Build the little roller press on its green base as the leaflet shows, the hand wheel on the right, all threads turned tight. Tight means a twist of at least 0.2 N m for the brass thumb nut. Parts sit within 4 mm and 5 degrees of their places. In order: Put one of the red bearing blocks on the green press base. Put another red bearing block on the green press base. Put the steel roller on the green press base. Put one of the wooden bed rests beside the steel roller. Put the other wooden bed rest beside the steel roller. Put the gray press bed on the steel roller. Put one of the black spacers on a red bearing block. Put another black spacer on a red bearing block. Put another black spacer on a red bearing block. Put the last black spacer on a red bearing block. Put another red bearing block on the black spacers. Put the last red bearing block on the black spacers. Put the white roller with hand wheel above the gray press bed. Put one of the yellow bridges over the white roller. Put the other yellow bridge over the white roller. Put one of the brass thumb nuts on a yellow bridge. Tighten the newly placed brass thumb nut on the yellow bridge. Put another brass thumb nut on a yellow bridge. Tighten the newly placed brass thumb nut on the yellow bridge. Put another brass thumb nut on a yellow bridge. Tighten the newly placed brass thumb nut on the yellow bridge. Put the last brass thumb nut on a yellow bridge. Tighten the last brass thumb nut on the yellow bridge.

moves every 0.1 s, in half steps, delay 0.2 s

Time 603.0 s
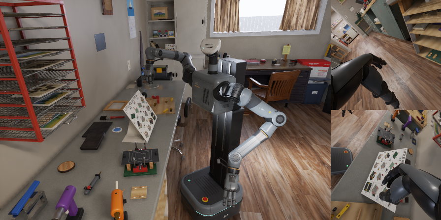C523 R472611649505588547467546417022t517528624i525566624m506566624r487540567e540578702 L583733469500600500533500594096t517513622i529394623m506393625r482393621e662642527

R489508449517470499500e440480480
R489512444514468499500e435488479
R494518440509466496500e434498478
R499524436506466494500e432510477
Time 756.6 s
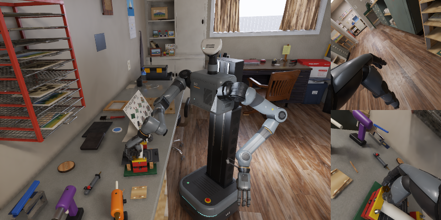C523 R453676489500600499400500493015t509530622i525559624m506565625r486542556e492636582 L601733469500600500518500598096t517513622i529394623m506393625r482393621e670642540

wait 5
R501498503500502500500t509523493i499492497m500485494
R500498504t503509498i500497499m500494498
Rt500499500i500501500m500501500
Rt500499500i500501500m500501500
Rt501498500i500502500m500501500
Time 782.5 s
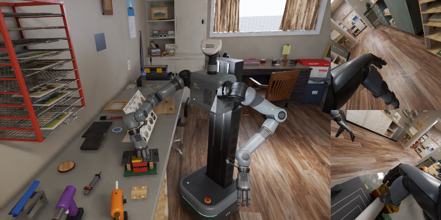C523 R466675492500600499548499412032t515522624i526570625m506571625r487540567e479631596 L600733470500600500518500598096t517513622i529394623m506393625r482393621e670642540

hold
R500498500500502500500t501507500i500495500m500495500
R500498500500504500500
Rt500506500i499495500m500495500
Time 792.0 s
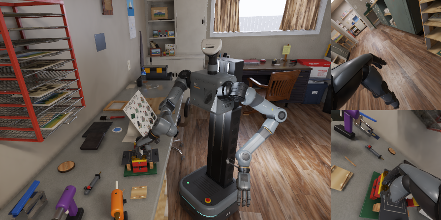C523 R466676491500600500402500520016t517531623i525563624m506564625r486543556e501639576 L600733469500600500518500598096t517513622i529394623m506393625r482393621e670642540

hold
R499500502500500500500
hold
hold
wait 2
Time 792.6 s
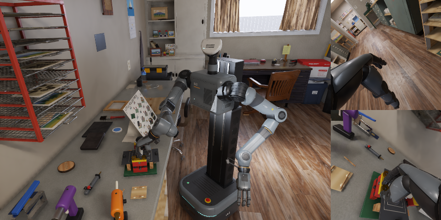C523 R466676491500600500402500521018t517529624i525563625m506564625r486543556e501639576 L600733470500600500518500598096t517513622i529394623m506393625r482393621e670642540

Rt502517495i499492498m500491497
Rt500502500i500499500m500499500
Rt500499500i500501500m500501500
Rt500499500i500501500m500501500
R502500501t500499499i500502499m500502499
Rt500499500i500503500m500503500
Rt500495500i501507500m500506500r500499503
Ri501507500m500504500r500498506
R500500500i500503500r500498507
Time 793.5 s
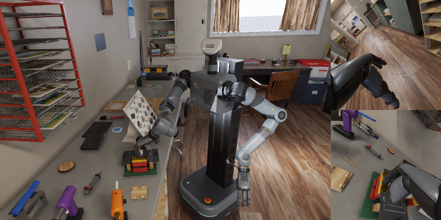C523 R466676492500600500402500520025t517526624i525568624m506569625r486543557e501639576 L600733470500600500518500598096t517513622i529394623m506393625r482393621e670642540

Rt500499500r500499506
R500498500r500499504
R502496501500498500500r500500503
R502496501500478500500e473500521
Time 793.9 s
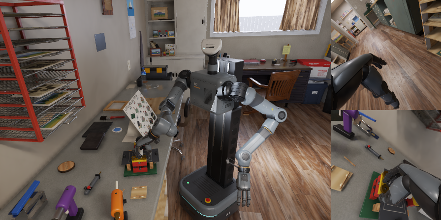C523 R466676492500600500402500520032t517523624i526571624m506571625r487540564e501639576 L600733470500600500518500598096t517513622i529394623m506393625r482393621e670642540

R500498500500442500500r500500501
R501500503500416500500e438518575
R502502504500406500500
R503502502500404500500e455516573
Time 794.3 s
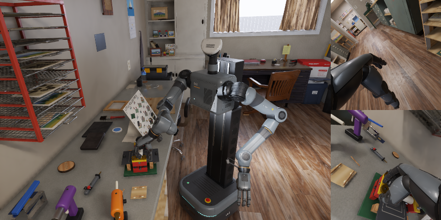C523 R466675491500600500402500482031t517523624i526571624m506571625r487540567e492641586 L600733470500600500518500598096t517513622i529394623m506393625r482393621e670642540

R503500499501404498500
R502500501501404498500
R499500502498404499500
R499500502498404499500
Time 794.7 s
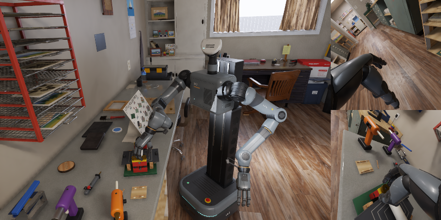C523 R467675491500600501431501427031t517523624i526571624m506571625r487540567e484642600 L600733470500600500518500598096t517513622i529394623m506393625r482393621e670642540

R500498500498404499500
R498498499501404498500
R497498501501404498500
R498496499498422499500
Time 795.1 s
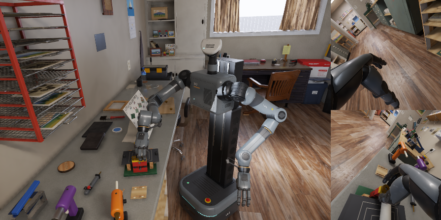C523 R467675492499600501497501400031t517523624i526571624m506571625r487540567e478635603 L600733470500600500518500598096t517513622i529394623m506393625r482393621e670642540

R501498498497460498500
hold
hold
Rt500502500i500499500m500498500
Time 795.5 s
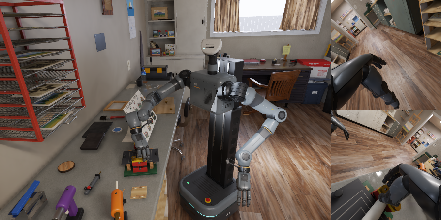C523 R467675492500600500541500409031t517523624i526571624m506571625r487540567e478631598 L600733470500600500518500598096t517513622i529394623m506393625r482393621e670642540

R500500500502502501500t500505500i500496500m500495500
R501500498502504501500m500495500
R500498500500504500500t500504500i500496500m500495500
Rt500499500i500496500m500495500
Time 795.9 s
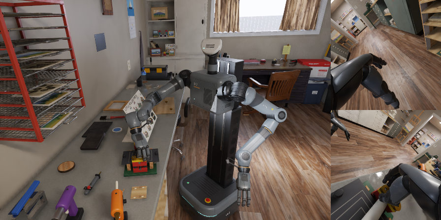C523 R467675492500600500540501408026t517526624i525569624m506568625r487540567e478631598 L600733470500600500518500598096t517513622i529394623m506393625r482393621e670642540

R500500500500502500500i500496500m500495500
R501500498500506500500i500496501m500500499
R502500501500522500500i500496500m500501499
R501500503500544500500i499495500
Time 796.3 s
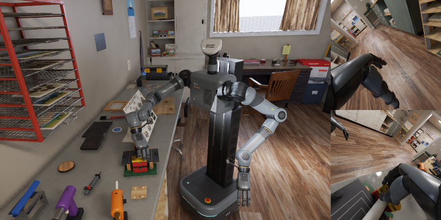C523 R467675491500600500538500408022t517525624i525564625m506563625r487540567e478631598 L600733470500600500518500598096t517513622i529394623m506393625r482393621e670642540

R499500502500560500500t500506499i500496499m500497500
R500500500498568499500t501518495i499491497m500491497r500500498
R500500500498572499500t503528490i499486494m500486494r500500497
R500500500500572500500t504530488i499485494m500484493
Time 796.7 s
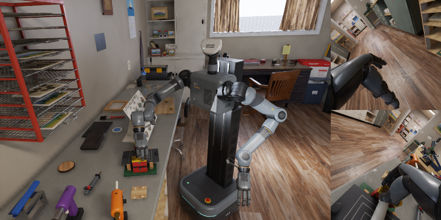C523 R467675491500600501503501400019t517527623i525561625m506565625r487540567e478636604 L601733470500600500518500598096t517513622i529394623m506393625r482393621e670642540

R500498500500574500500t504529489i499484494r500500497
R499498502500574500500r500500497
R499498502500572500500
R499498502500574500500r500500497
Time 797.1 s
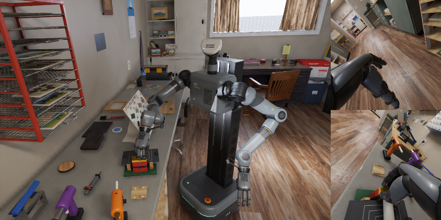C523 R467675491500600500450500413015t517530623i525560625m506564625r487540563e482641601 L601733469500600500518500598096t517513622i529394623m506393625r482393621e670642540

R499498502502574501500
R499498502502574501500
R500498504500574500500r500501498
R500498504500572500500
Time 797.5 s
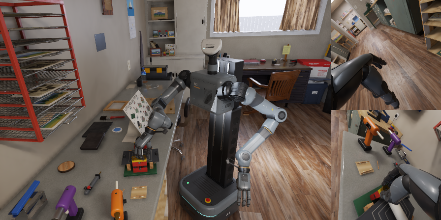C523 R467675491500600500412500453015t517531623i525560625m506564625r487540559e489643591 L600733469500600500518500598096t517513622i529394623m506393625r482393621e670642540

R501498503502572501500
R501496503502568501500r500501499
R502496504501542498500
R502498504501514498500
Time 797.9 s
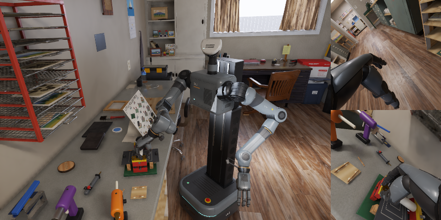C523 R466675491500600499400500506015t517531623i525560625m506564625r487541558e499640578 L600733469500600500518500598096t517513622i529394623m506393625r482393621e670642540

hold
R504496505
hold
R502498501500500500500
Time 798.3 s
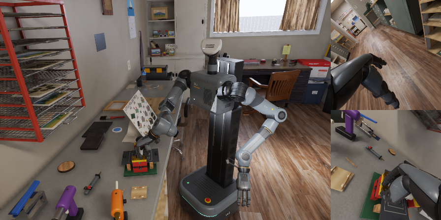C523 R466675491500600499402500518015t517531623i525560625m506564625r487542557e501639576 L600733469500600500518500598096t517513622i529394623m506393625r482393621e670642540

hold
hold
hold
R500498500500500500500
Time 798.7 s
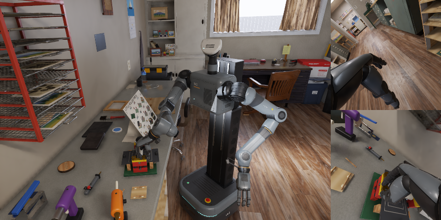C523 R466675491499600499402499519015t517530623i525560625m506564625r487542557e501639576 L600733470500600500518500598096t517513622i529394623m506393625r482393621e670642540

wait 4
Rt502515495i499492497m500492497
Rt500499500i500499500m500499500
Ri500501500m500501500
R502500501t500499500i500502500m500502500
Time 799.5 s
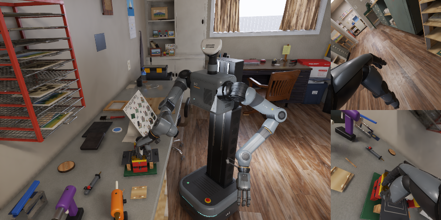C523 R466675491499600499402499519018t517528623i525561625m506565625r487542557e501639576 L600733470500600500518500598096t517513622i529394623m506393625r482393621e670642540

R502500501t500499500i500502500m500502500
Rt500498500i500502500m500502500
Rt500494500i501509499m500506499r500499503
Rt500495500m500505499r500499505
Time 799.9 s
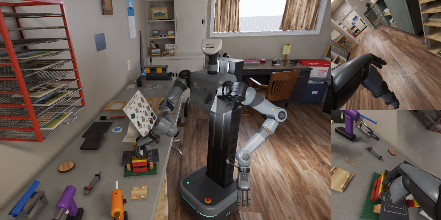C523 R466675491499600499402499519021t517527623i525563625m506567625r487542557e501639576 L600733470500600500518500598096t517513622i529394623m506393625r482393621e670642540

Ri501506500m500502500r500499505
Ri500501500r500499506
Rt500500501m500499500
R502498504503500499500r500500503
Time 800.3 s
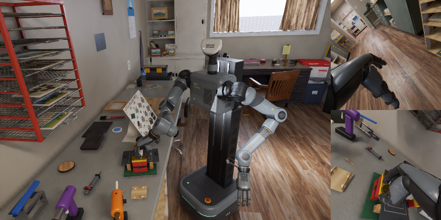C523 R466675491499600499402499519032t517523623i526571625m506571625r487541563e501639576 L600733470500600500518500598096t517513622i529394623m506393625r482393621e670642540

R502498504504478498500t500501500e471498520
R502498501502440497500r500500501
R501500503501414498500e438518575
R502502504500406500500
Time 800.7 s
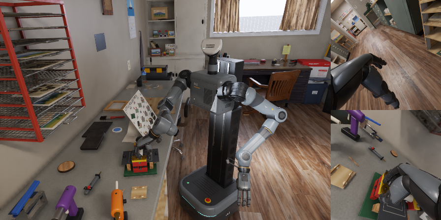C523 R467675491500600501401501489031t517523623i526570624m506571624r487540566e495640581 L601733469500600500518500598096t517513622i529394623m506393625r482393621e670642540

R501500503500404500500
R502500501501404498500
R502500501499404497500
R500500500499404497500
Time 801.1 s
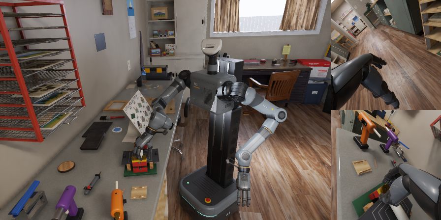C523 R467675491500600502426501433031t517523623i526570624m506571624r487540567e484641597 L600733470500600500518500598096t517513622i529394623m506393625r482393621e670642540

R499500502498404499500
R499500502498404499500
R497500501499404497500
R497498501499406497500
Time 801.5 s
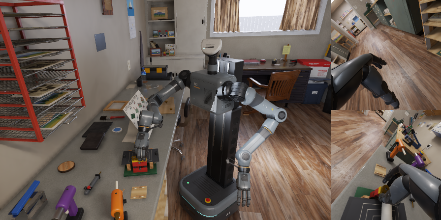C523 R467675492500600502490502401031t517523623i526570624m506571624r487540567e478636603 L600733470500600500518500598096t517513622i529394623m506393625r482393621e670642540

R498496499498426499500
R501496498498464499500
hold
hold
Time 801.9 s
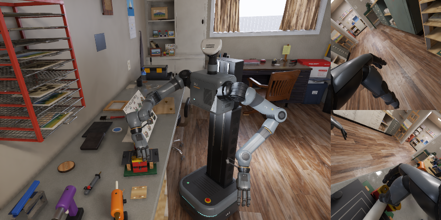C523 R467675491500600501540501408031t517523623i526570624m506571624r487540567e478630598 L600733469500600500518500598096t517513622i529394623m506393625r482393621e670642540

hold
Rt500504500i500496500m500495500
R501500498500502500500
R500500500500504500500t500504500i500496500m500495500
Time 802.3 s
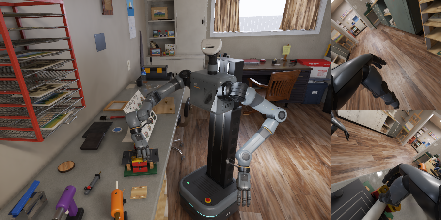C523 R467675491500600501540501408029t517524623i526570624m506570624r487540567e478630597 L600733470500600500518500598096t517513622i529394623m506393625r482393621e670642540

R500500500500504500500t500499500i500496500m500495500
Ri500496500m500495500
R500500500500502500500i500496500m500495500
R500500500500514500500i500496500m500501500
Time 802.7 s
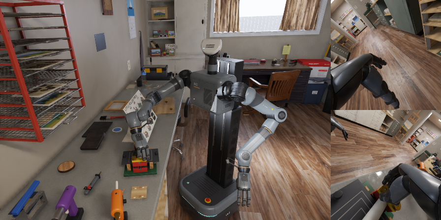C523 R467675491500600501538501407022t516525624i525564624m506563625r487540567e478630598 L600733470500600500518500598096t517513622i529394623m506393625r482393621e670642540

R499500502500536500500i500496500
R501500503500554500500i500496500
R502500501500566500500t501508499i500498499m500495499
R500500500500572500500t502520495i499492497m500489496r500500498
